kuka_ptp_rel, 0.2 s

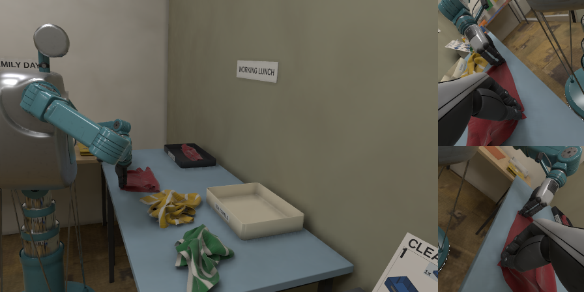R joints 68 48 -97 124 56 -42 4, 326 -80 21, 0 0 -100, 21 98 0, 0, tips 14 40 125, 21 49 125, 3 48 126. L joints 28 38 -43 116 66 -73 -39, 353 110 16, 0 1 -100, -4 100 1, 0, tips 16 -40 126, 23 -52 126, 6 -49 126. Torso joints 344. Base. Camera 165 -1489 551, 38 89 -24, 92 -38 5

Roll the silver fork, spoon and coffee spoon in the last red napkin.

R: PTP_REL {A1 1.76, A2 0.57, A3 0.70, A4 0.91, A5 2.49, A6 -0.98, A7 -0.56}
L: PTP_REL {A1 1.31, A2 -0.14, A3 0.33, A4 0.50, A5 0.78, A6 -1.25, A7 1.00}
